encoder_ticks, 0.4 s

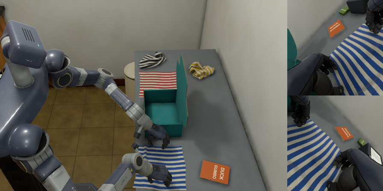R joints 39 62 -104 94 28 -58 62, 517 -90 841, 0 0 -100, 98 20 0, 44, tips 15 17 124, 21 76 125, 4 77 125, -13 77 122, -27 79 109. L joints 42 53 -94 93 26 -61 49, 525 102 842, -1 0 -100, -98 19 1, 44, tips 15 -17 124, 21 -76 125, 4 -76 125, -13 -77 122, -28 -79 110. Torso joints 609. Base. Camera 443 -788 2044, 1 72 -69, 100 -2 0
2494,2754,869,3115,2365,1386,2749,44,15,17,124,21,76,125,4,77,125,-13,77,122,-27,79,109,2530,2650,974,3101,2344,1349,2603,44,15,-17,124,21,-76,125,4,-76,125,-13,-77,122,-28,-79,110,609,0,0,2048

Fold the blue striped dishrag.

2494,2740,859,3099,2348,1401,2753,44,15,17,124,21,76,125,4,77,125,-13,77,122,-27,79,109,2531,2641,952,3086,2320,1372,2626,44,15,-18,124,21,-77,125,4,-76,125,-13,-77,122,-28,-79,110,608,0,0,2048
